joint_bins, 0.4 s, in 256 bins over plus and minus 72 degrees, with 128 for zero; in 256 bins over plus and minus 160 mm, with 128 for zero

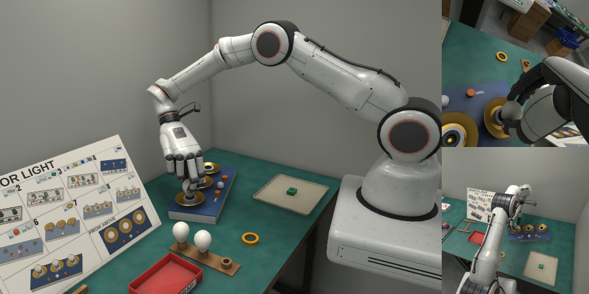R joints 7 56 64 -21 115 168, 626 -20 103, -1 0 -100, -80 60 1, 36, tips 21 36 177, 33 93 178, 8 94 178, -14 57 87, -30 56 78. Torso joints 576. Base. Camera 151 775 594, 39 -84 -37, -91 -41 -1

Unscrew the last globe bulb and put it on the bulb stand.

121 132 121 104 141 96 35 128 132 127 128 127 127 128 126 127 128 129 124 127 129 124 128 128 128 128
